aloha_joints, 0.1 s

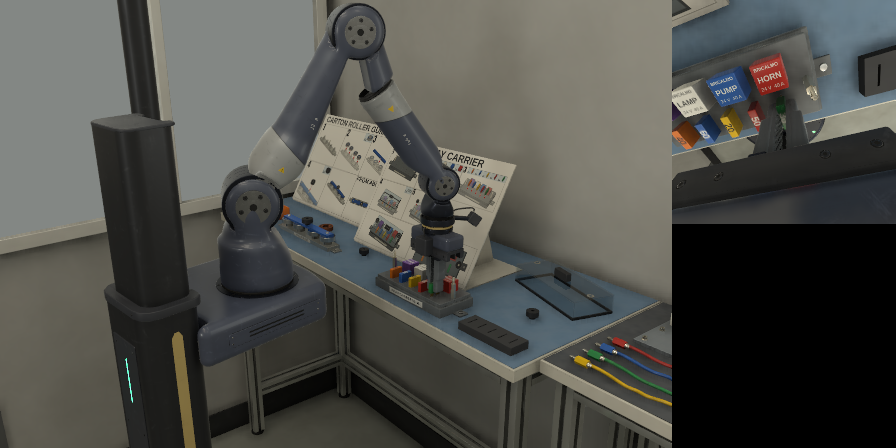R joints 32 40 106 0 35 -24, 373 -195 54, -2 1 -100, -13 -99 0, 8. Torso joints 538. Base. Camera -637 -1034 636, 63 71 -32, 74 -67 -3
[0.557, 0.691, 1.856, -0.007, 0.613, -0.417, 0.07, 0.538, 0.000, 0.000, 0.000]

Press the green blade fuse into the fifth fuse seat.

[0.555, 0.694, 1.859, -0.008, 0.606, -0.415, 0.00, 0.538, 0.000, 0.000, 0.000]
